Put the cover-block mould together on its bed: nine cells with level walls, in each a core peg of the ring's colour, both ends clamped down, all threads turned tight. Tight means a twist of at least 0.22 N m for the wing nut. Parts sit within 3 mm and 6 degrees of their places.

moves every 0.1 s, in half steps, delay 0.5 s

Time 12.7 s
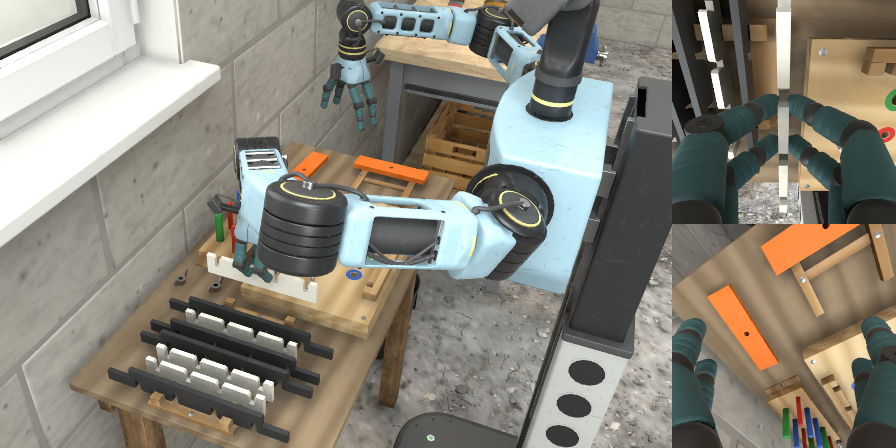C536 R515675595500600500563500422112t519434631i519566631m481566631r481434631e591628602 L478687475500600500536500593002t519509630i519490631m481491630r481509630e496611404

L580500613
L578500613e517504616
L578500613500500498500
L578500613
L580500613501500496500
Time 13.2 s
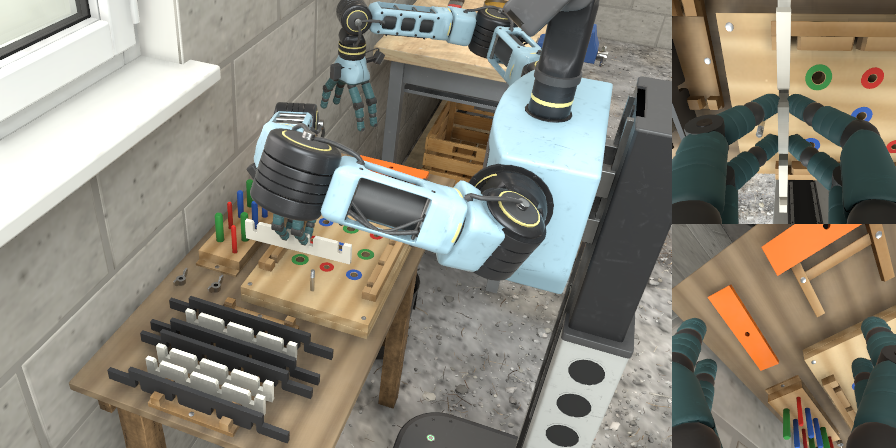C536 R515675595500600500563500422112t519434631i519566631m481566631r481434631e591628602 L494686499502600498536501593002t519509630i519490631m481491630r481509630e494609426

L576502611
R501498496 L570514600
L558528582
L539542552
L520546527
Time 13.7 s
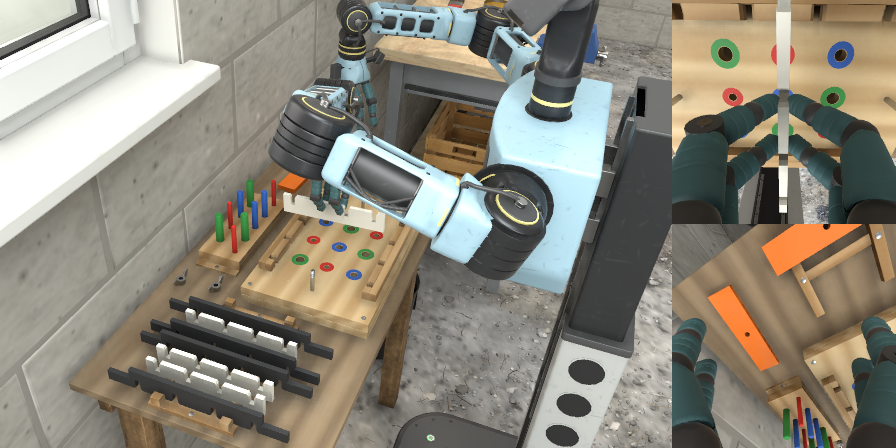C536 R515675596500600500563500422112t519434631i519566631m481566631r481434631e591628602 L510686523504600497536501593002t519509630i519490631m481491630r481509630e499611451

L507534509
L502518500
hold
hold
hold
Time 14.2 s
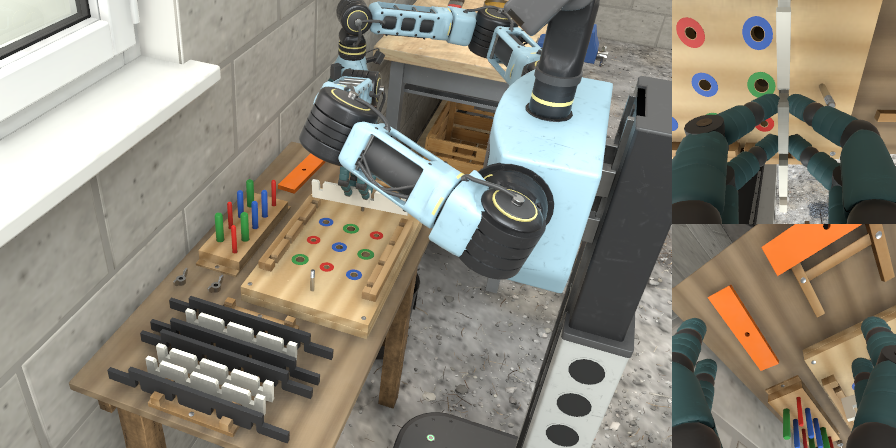C536 R515675595500600500563500422112t519434631i519566631m481566631r481434631e590628602 L521692539505600497536501593002t519509630i519490631m481491630r481509630e507617467

hold
L500504498
L500508498
L498512498500500498500
L498510498
L496510499
L494506501
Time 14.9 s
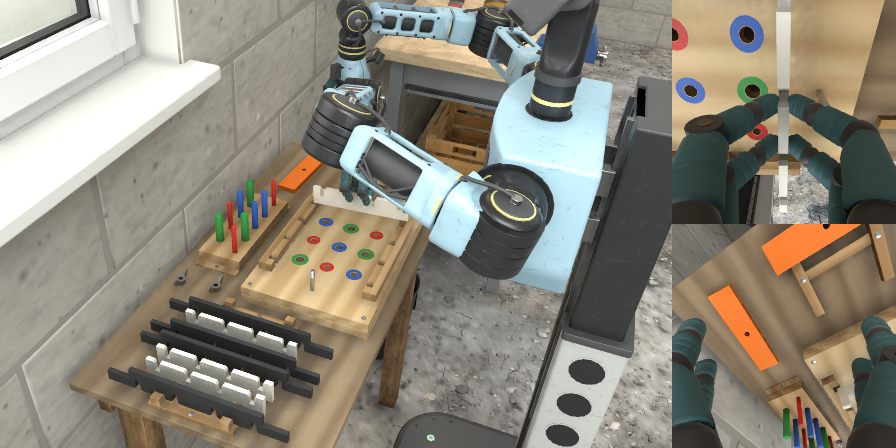C536 R515675595500600500563500422112t519434631i519566631m481566631r481434631e590628602 L521694540505600498536500593002t519509630i519490631m481491630r481509630e508619467

L494504501
L494504499502500502500
L496504499503500505500
L500506498503500507500
L501508496503500509500
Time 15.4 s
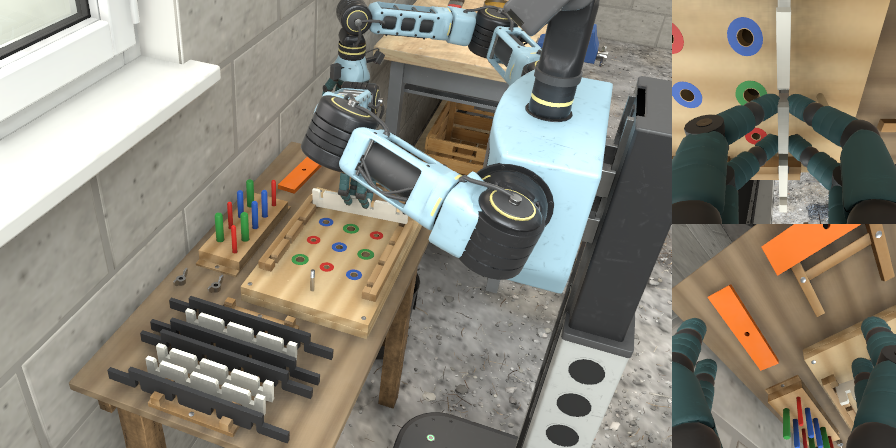C536 R515675595500600500563500422112t519434631i519566631m481566631r481434631e590628602 L520697540506600498536500593002t519509630i519490631m481491630r481509630e507621468

L501510496503500509500
L503512496503500507500
L502512498
L503512496
L503510496
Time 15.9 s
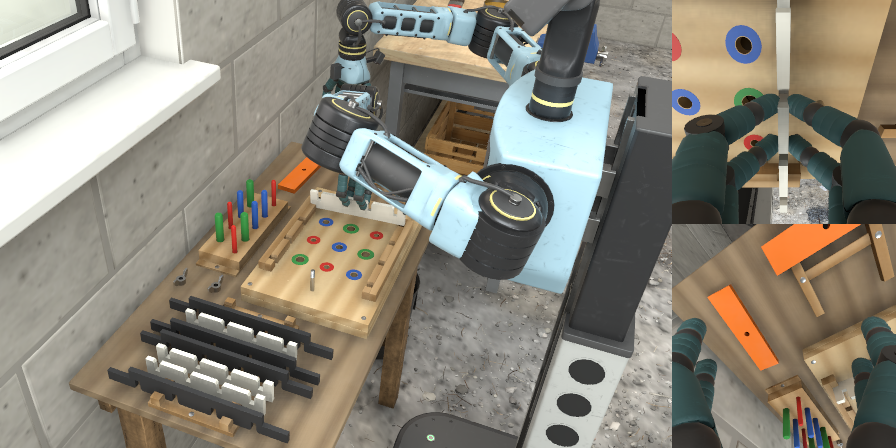C536 R515675595500600500563500422112t519434631i519566631m481566631r481434631e590628602 L520698540503600499536500593002t519509630i519490631m481491630r481509630e508620468

hold
hold
L500498498
hold
hold
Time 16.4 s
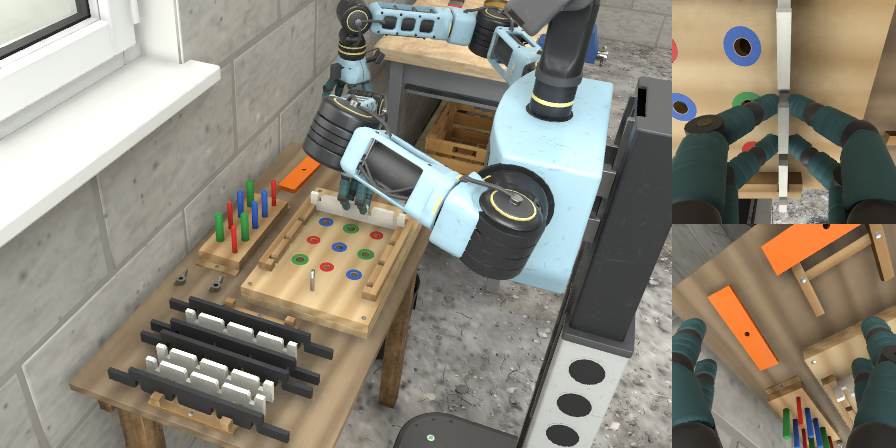C536 R515675595500600500563500422112t519434631i519566631m481566631r481434631e590628602 L520700540500600500536500593002t519509630i519490631m481490630r481509630e508621468

hold
Lt500490496i500518491m500518491r500483492
L502500498t500496498i500508497m500508497r500493497
L502502498t500501500i500499500m500499500r500501500
Lt500503500i500497500m500497500r500503500
Lt500503500i500497500m500497500r500503500
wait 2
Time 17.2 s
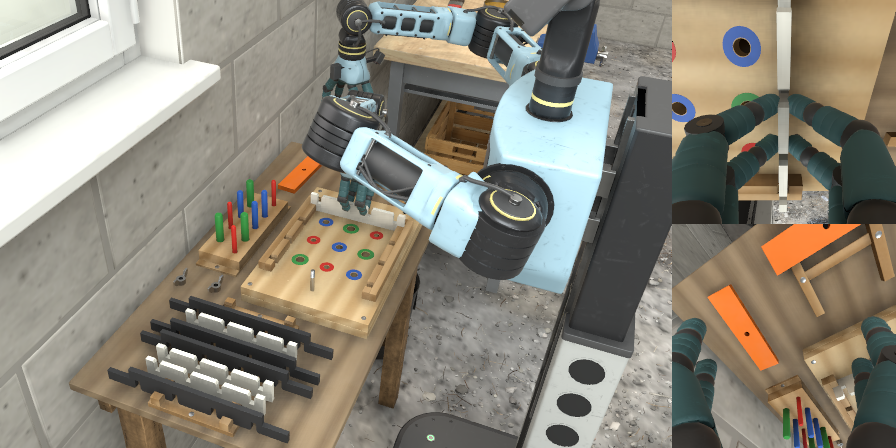C536 R515675595500600500563500422112t519434631i519566631m481566631r481434631e590628602 L520700540500600500536500593003t519509630i519490631m481490631r481509631e508621468

Lt500501500i500499500m500499500r500501500
L501498496t500501500i500499500m500499500r500502500
Lt500502500i500499500m500499500
L501496496i500499500m500499500
L501482496
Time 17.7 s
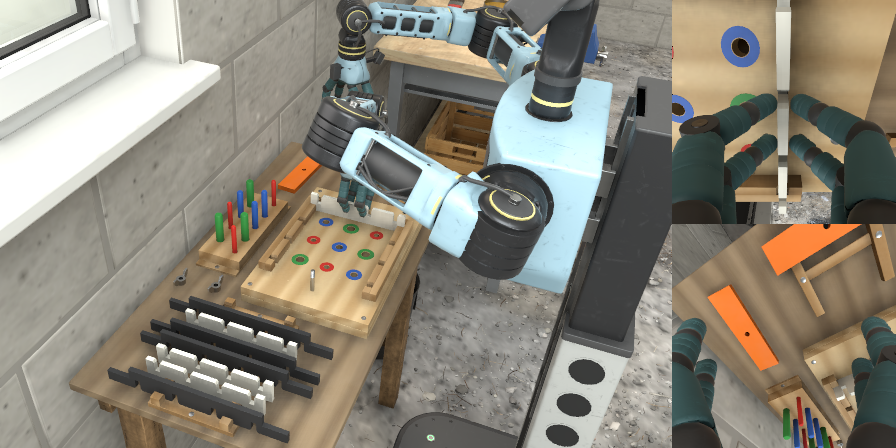C536 R515675595500600500563500422112t519434631i519566631m481566631r481434631e590628602 L520701540500600500536500593011t519513631i519486631m481486631r481514631e508621468

L501464496
L493448483
L481440463
L462452433
L447472409
L439490394
L434498387
L435500385
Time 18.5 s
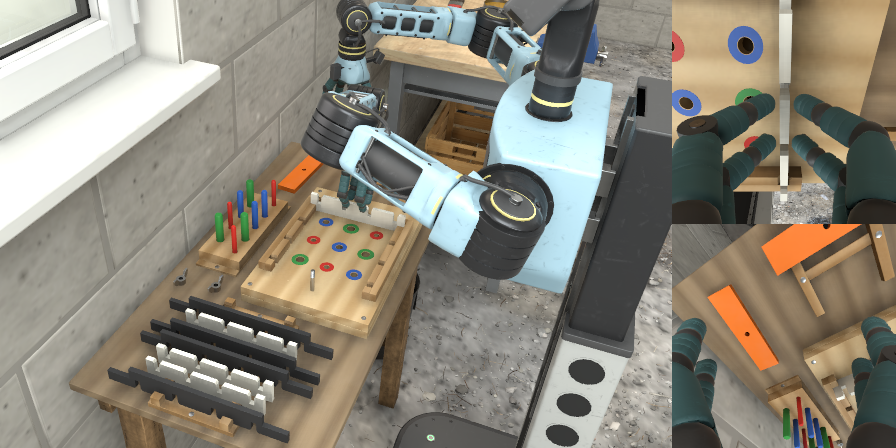C536 R515675595500600500563500422112t519434631i519566631m481566631r481434631e590628602 L519695539500600501536499593013t519515631i519486631m481486631r481515631e506616465

L433500383
L433500383e478490389
L433502383e486492391
L433502383
L435502383
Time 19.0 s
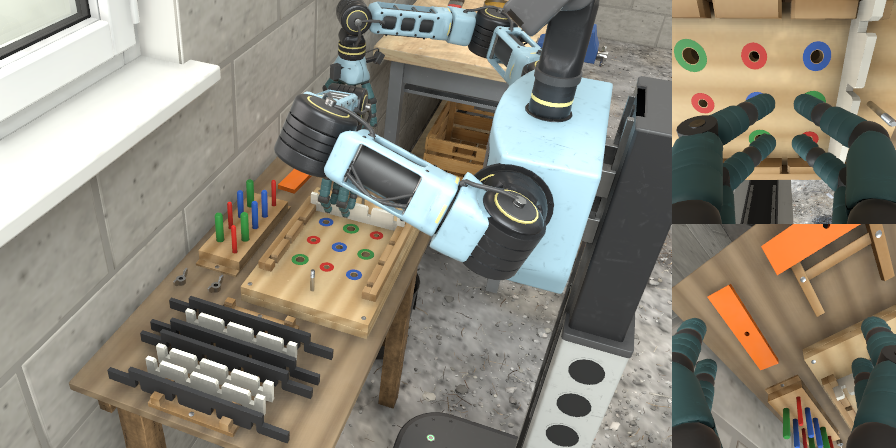C536 R514675595500600500563500422112t519434631i519566631m481566631r481434631e591628602 L508690520500600501536499593013t519515631i519486631m481486631r481515631e497611444

L433502383
L433500385
L433500385
L433500385498500500500e525508405
L433502383
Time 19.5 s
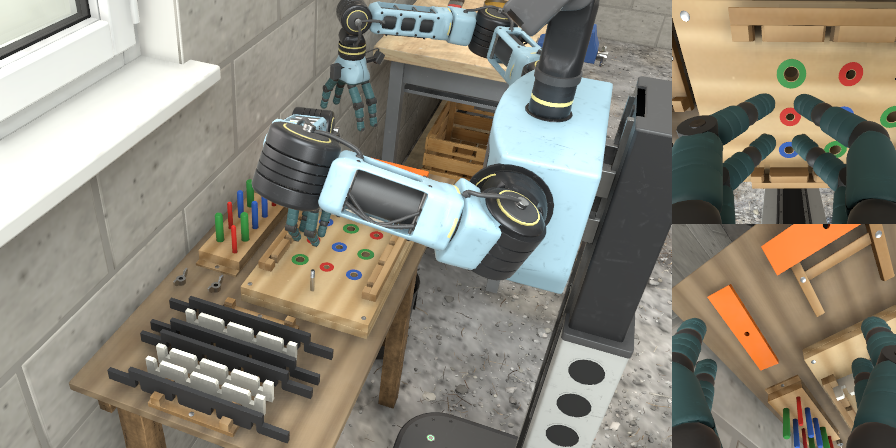C536 R515675595500600500563500422112t519434631i519566631m481566631r481434631e591628602 L493690496500600501536499593013t519515631i519486631m481486631r481515631e494610420

L435502385
L444520400
L456540420
L471552449
L488552474e497532493
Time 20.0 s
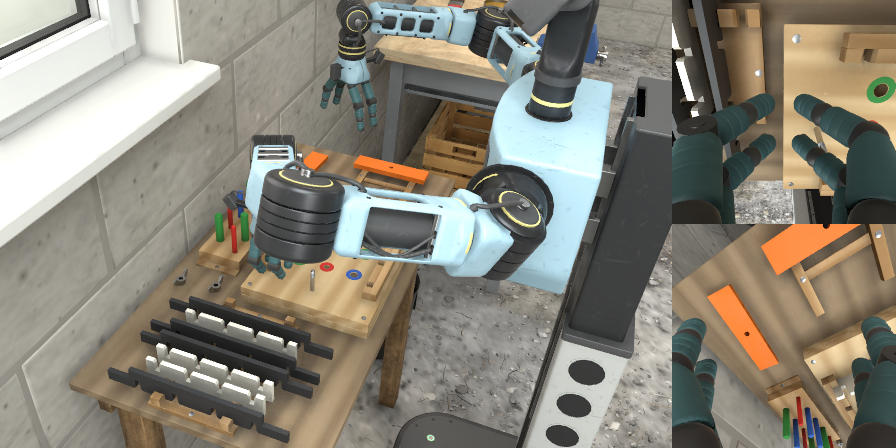C536 R515675595500600500563500422112t519434631i519566631m481566631r481434631e591628602 L479690473500600501536499593013t519515631i519486631m481486631r481515631e498612399

L496538489e494528501
hold
L502506498
hold
hold
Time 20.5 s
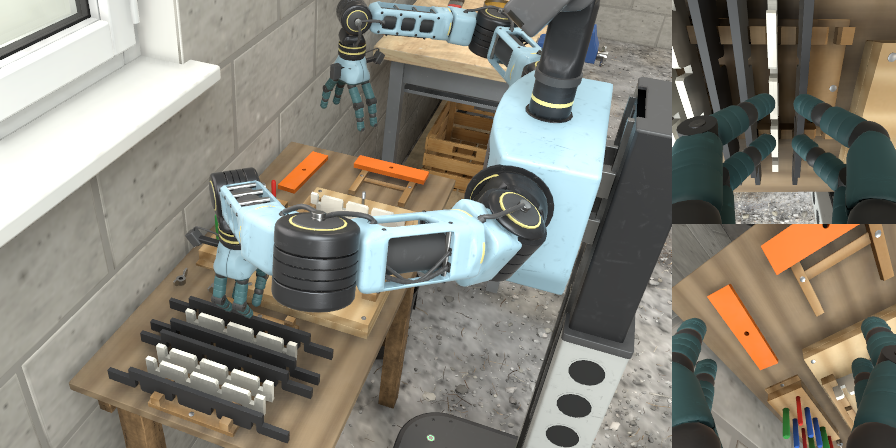C536 R515675595500600500563500422112t519434631i519566631m481566631r481434631e591628602 L469697455501600501536499593013t519515631i519486631m481486631r481515631e501618390

L502514498
L500526498
L500536498
L500534498
L502524498
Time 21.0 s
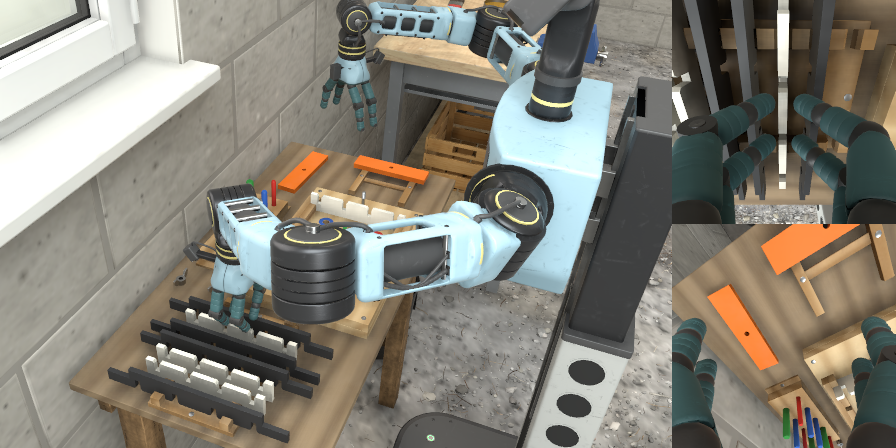C536 R515675595500600500563500422112t519434631i519566631m481566631r481434631e591628602 L469700455500600500536500593013t519515631i519486631m481486631r481515631e500620389

L502512498500500502500
hold
hold
hold
hold
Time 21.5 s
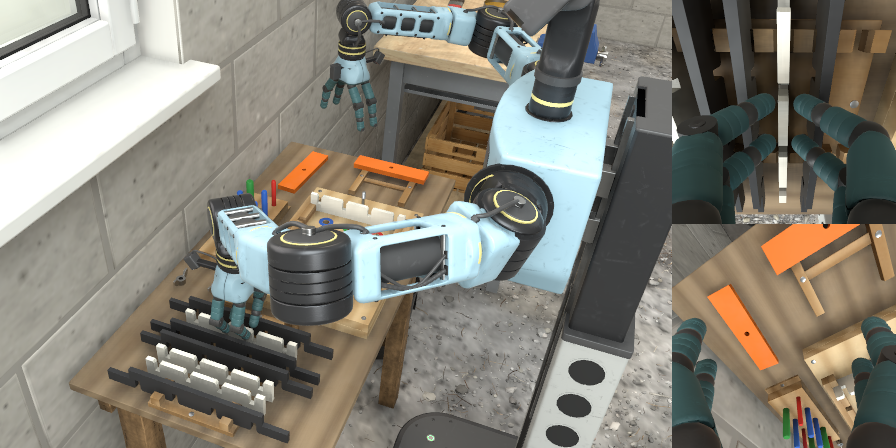C536 R514675595500600500563500422112t519434631i519566631m481566631r481434631e591628602 L469706455500600500536500593013t519515631i519486631m481486631r481515631e499622391

Lt500500501m500499501
Lr500501501
Lt500496500i500504500m500504500r500496500
Lt500495500m500505500
Lt500495500i500504500m500505500r500495500
Lt500495500i500504500m500505500r500495500
Lt500498499i500502499m500503499r500498499
Lt500493497i500511496m500511495r500490496
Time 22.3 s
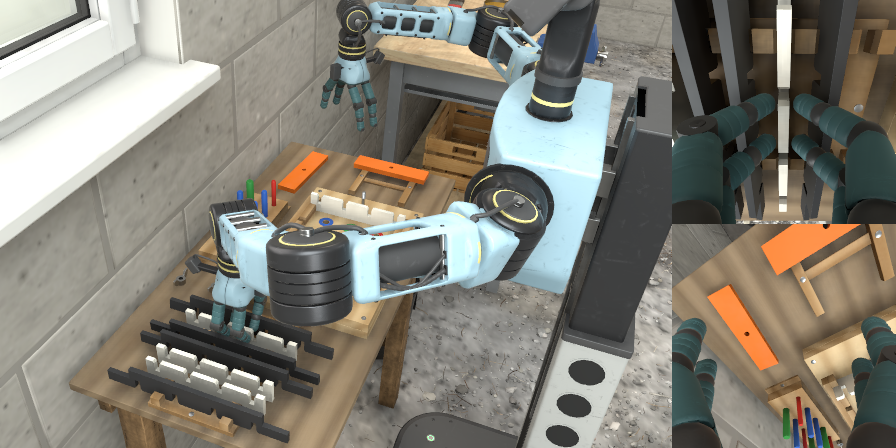C536 R515675595500600500563500422112t519434631i519566631m481566631r481434631e591628602 L469707455500600500536500593012t519514631i519486631m481486631r481514631e499622391

Lt500488494i500519491m500519490r500482491
Lt500486492i500522488m500523487r500479488
L502490500t500486493m500522488
L502470500r500480489
L502446500t500487494i500520489
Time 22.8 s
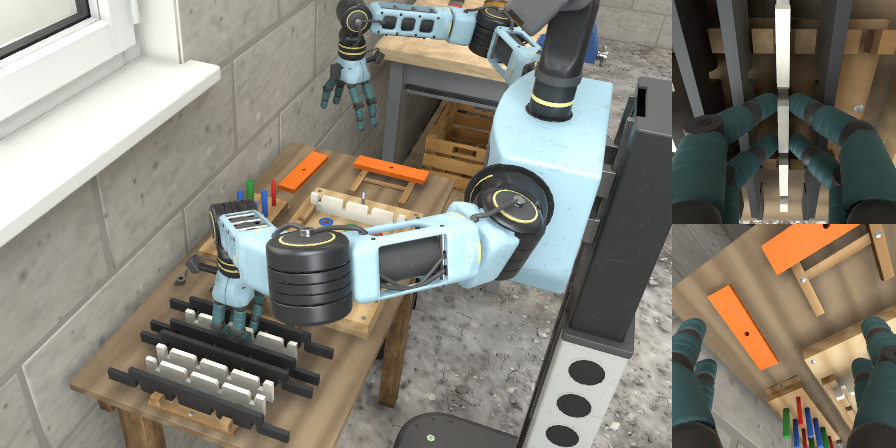C536 R515675595500600500563500422112t519434631i519566631m481566631r481434631e591628602 L469707455500600500536500593004t519510631i519489631m481490631r481510631e499622391

L500418498
L507404507
L522406530498500498500
L538424554e488464537
L556452581499500496500e477468561
